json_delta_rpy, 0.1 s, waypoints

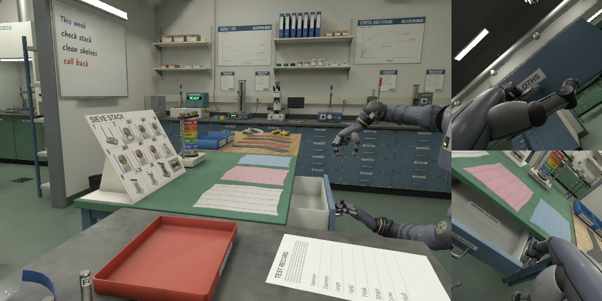R 454 -180 902, -1 0 -100, 100 -2 -1, 50, tips 15 14 124, 23 79 126, 6 79 126, -10 40 66, -21 39 59. L 487 1 657, 92 1 -39, -39 0 -92, 40, tips 109 -33 67, 24 -89 110, 5 -85 112, -13 -87 111, -32 -101 104. Base. Camera 621 1261 1150, 26 -95 -18, -97 -26 1

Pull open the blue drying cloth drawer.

{"right": {"position": {"x": -1.0, "y": 0.5, "z": 1.4}, "rotation": {"roll": 0.0, "pitch": -0.2, "yaw": -0.1}, "grip": 0.53, "thumb": {"thumb_x": -0.5, "thumb_y": -1.1, "thumb_z": 0.2}, "index": {"index_x": 0.5, "index_y": 0.7, "index_z": -0.6}, "middle": {"middle_x": 0.9, "middle_y": 0.7, "middle_z": -0.1}, "ring": {"ring_x": 0.0, "ring_y": 0.0, "ring_z": 0.1}, "little": {"little_x": 0.6, "little_y": -0.2, "little_z": -0.8}}, "left": {"position": {"x": -11.2, "y": -0.1, "z": -0.9}, "rotation": {"roll": -0.1, "pitch": -0.6, "yaw": -0.3}, "grip": 0.39, "thumb": {"thumb_x": 0.0, "thumb_y": -0.4, "thumb_z": 0.1}, "index": {"index_x": -0.9, "index_y": 4.2, "index_z": -1.2}, "middle": {"middle_x": 0.0, "middle_y": 0.0, "middle_z": -0.3}, "ring": {"ring_x": 0.0, "ring_y": 3.6, "ring_z": -0.7}, "little": {"little_x": 0.0, "little_y": 1.8, "little_z": 0.9}}, "base": {"forward": 0.1, "left": 0.0, "turn_left": 0.0}}
